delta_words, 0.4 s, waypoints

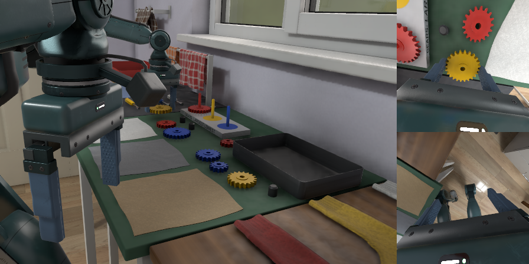R -118 198 346, 0 100 0, -23 0 -97, 110. L -113 288 1095, 0 100 0, -90 0 -44, 75. Base. Camera 327, 1 32 95, 100 -3 0

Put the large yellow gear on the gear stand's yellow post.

R right 0 L right 14 up 66 near 3 tipaway 0 close 11
